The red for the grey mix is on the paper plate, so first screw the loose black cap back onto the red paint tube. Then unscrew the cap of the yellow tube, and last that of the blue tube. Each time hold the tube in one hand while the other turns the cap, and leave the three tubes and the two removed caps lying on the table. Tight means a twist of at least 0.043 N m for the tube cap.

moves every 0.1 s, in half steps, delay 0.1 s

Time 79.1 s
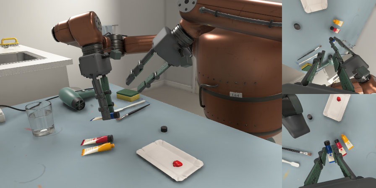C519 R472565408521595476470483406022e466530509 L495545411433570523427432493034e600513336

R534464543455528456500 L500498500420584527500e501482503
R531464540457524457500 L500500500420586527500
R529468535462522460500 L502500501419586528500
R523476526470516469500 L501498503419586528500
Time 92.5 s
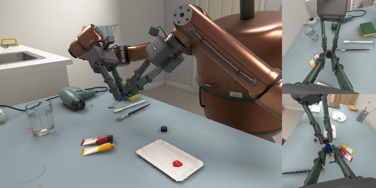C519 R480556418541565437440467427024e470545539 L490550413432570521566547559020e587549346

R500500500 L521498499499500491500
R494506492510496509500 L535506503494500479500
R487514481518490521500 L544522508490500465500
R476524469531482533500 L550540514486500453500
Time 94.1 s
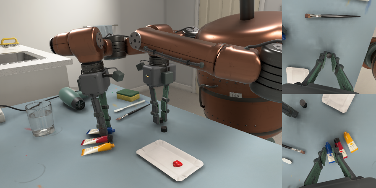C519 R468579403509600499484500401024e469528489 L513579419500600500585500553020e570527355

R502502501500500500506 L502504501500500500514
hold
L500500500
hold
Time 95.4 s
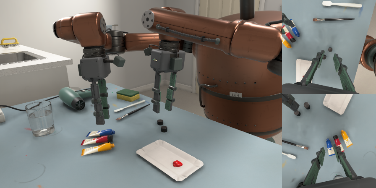C519 R466566406499599489484489402044e467521498 L517564415481598498583517553047e580515347

R474454536468504527536 L540448460498502550534e593526440
R474458536468502527500 L535452463497500547500e574574453
R470456541465504531500 L536454459497500547500e569598462
R466452546460504533500 L534452459497498547500e576578466
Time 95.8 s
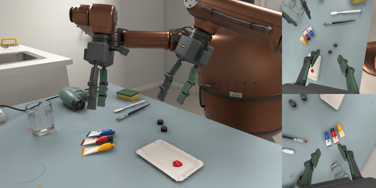C519 R461559412484594471485469406075e465520512 L523556409455589498576540552077e592519339

R468450546462504534500 L531462470496500537500e567550474
R474456540467502529500 L521472482496500524500e545530483
R482470528477502520500 L509488490498500512500
R488482517484500512500
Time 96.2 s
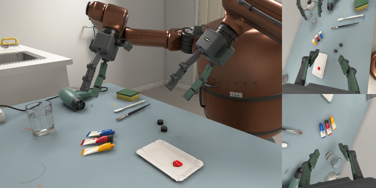C519 R456551419465580452492446416080e467518533 L528549404437577496565556551081e604530334

R495490509492500506500
hold
hold
hold
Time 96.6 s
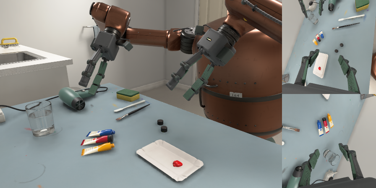C519 R455549421462576447494441419080e468517540 L528549403436577496564557551081e606531333

hold
hold
hold
hold
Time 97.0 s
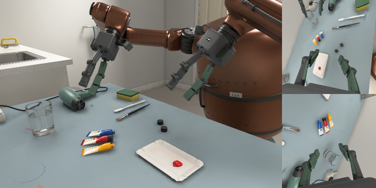C519 R455549421463577448494442419080e468517540 L528549403436577496564557551081e606531333

hold
hold
hold
hold
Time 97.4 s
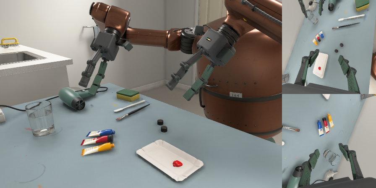C519 R455549421463577448494442419080e468517540 L528549403436577496564557551081e605531333

done
